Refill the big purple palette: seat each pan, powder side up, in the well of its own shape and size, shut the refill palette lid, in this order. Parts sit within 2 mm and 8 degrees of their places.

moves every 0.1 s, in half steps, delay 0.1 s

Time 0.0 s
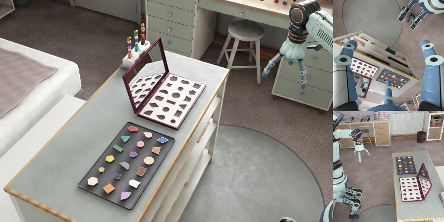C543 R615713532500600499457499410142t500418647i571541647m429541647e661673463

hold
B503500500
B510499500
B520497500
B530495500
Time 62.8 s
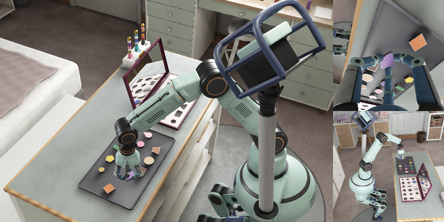C543 R469800481500600500408500540025t500479646i517510646m482510646e541692498

R518500617503420500500
R518500614503420500500
R520500613501420499500
R518500614501420499500
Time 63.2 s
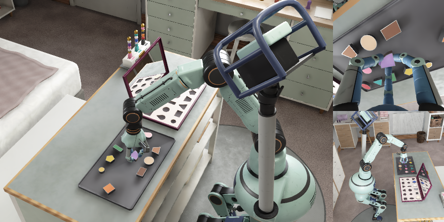C543 R473800506500600500402500480025t500479646i517510646m482510646e545689507

R518500614503420500500
R517500613503420500500
R517500613503420500500
R518500614503420500500
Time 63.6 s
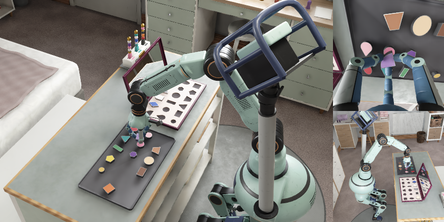C543 R477800532500600499431499428025t500479646i517510646m482510646e548688516

R518500614503420500500
R518500614503420500500
R517502613504420498500
R517504604504424498500
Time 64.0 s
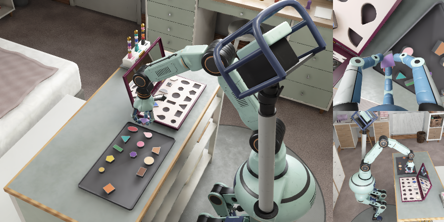C543 R481800557499600499484499401025t500479646i517510646m482510646e548690525

R515506594501432499500
R512506575501448499500
R507506548503466500500
R503504525501480501500
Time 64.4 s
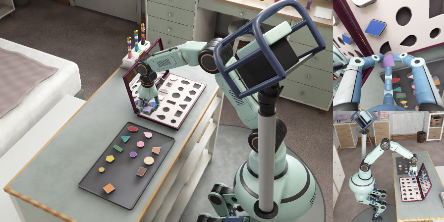C543 R484802576500600500529499404025t500479646i517510646m482510646e547695534

hold
hold
hold
R503508500
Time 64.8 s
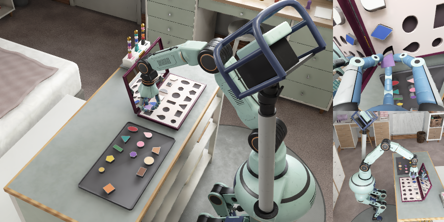C543 R484802578500600500535500406025t500479646i517510646m482510646e547696535

R504514501500502500500t500510496i490492495m510493496
R501518501
R500520500500502500500
R500520500
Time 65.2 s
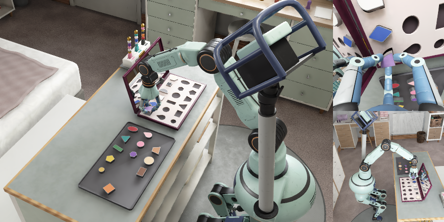C543 R484805578500600500534500406025t500479646i518510646m482510646e546696536

R500516500
R500512500
R500508500
R500504500
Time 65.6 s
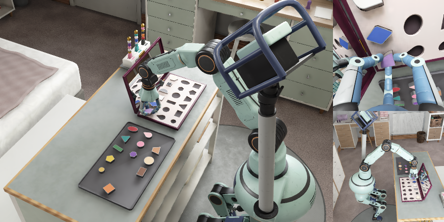C543 R484808578500600500534500406025t500479646i518510646m482510646e545698537

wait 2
Rt500505498i494496498m505496498
Rt500501500i499500500m501500500
Rt500498500i502501500m498501500
Rt500497500i503502500m497502500
hold
Ri502501500
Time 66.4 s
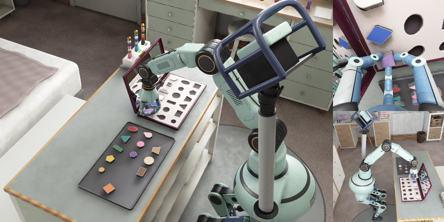C543 R484808578500600500534500406030t500476646i519511646m480511646e545698537

hold
Ri502501500
R500492500m498501500
R500478500t500499500
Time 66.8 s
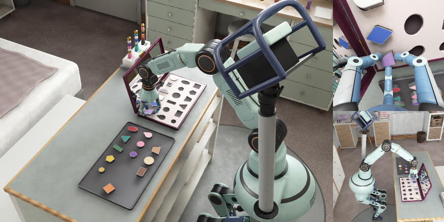C543 R484808578500600500533500406032t500475646i521512646m480512646e545698537

R494468492500506500500t500496500i504502500m496502500
R487468476500514500500t500496500
R470476450500530500500t500497500
R450484419500550500500m498501500
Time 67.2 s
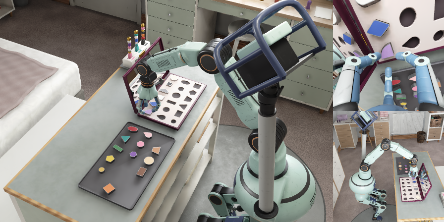C543 R482802575500600500526500403040t500472646i524514646m476514646e546696534

R440492404500558500500
R443502407499556501500
R456508425497548500500
R470508450497532500500
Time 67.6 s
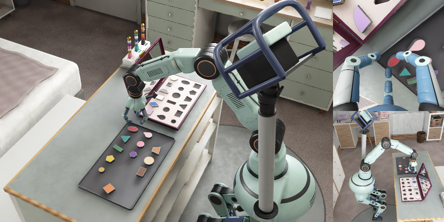C543 R470801555500600500484500401042t500471646i525514646m474515646e542696527

R484506474499518501500
R493504490
hold
hold
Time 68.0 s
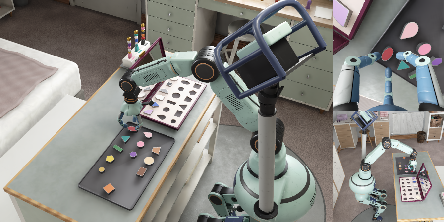C543 R467802549500600500473500404042t500471646i525514646m474515646e540697525

hold
R501510501500502500500
R500522500500504500500
R499528501500504500500
R499528501
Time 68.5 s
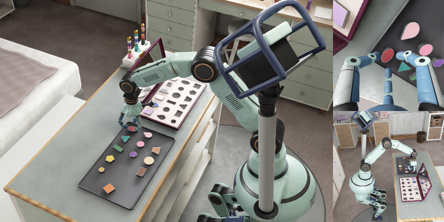C543 R467805550500600500471500404042t500471646i525514646m474515646e539698525

R500524500
R500516500
R500508500
hold
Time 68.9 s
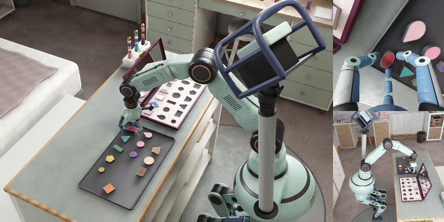C543 R467810550500600500471500404042t500471646i525514646m474515646e537700526

hold
Rt500505500i496498500m505498500
Rt500502500i499500500m501499500
Rt500504499i495497499m505497499
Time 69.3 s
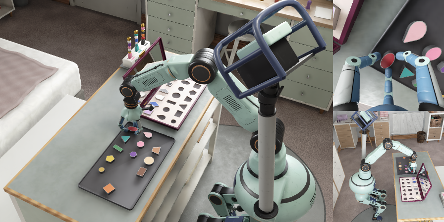C543 R467810550500600500471500404038t500474646i523513646m476514646e537700526

Rt500504500i497498500m504498500
Ri497499501
Rt500499500i501501500m499500500
Rt500502498i496498498m504497498
Rt500507497i491494496m509494496
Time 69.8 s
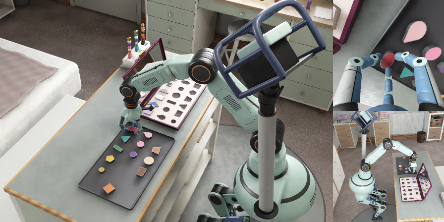C543 R467810550500600500471500404033t500476647i521513647m479513647e537700526

Rt500509497i489494496m511493495
Ri491495496
Rt500510497i493495497
Ri494494497
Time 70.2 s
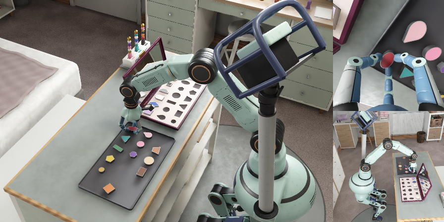C543 R467810550500600500471500404028t500476646i517512645m481511645e537700526

Rm508493496
R500496500
R500482500
R501468501
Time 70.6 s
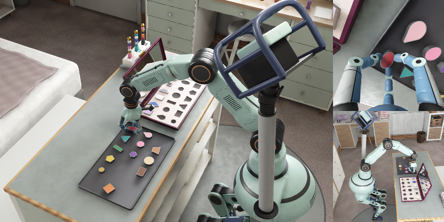C543 R467810550500600500471500404028t500476646i518511645m482512645e537700526

R510464512500502500500
R522470529t500510496i495493497m507492496
R539476554500504500500
R554484574501506499500
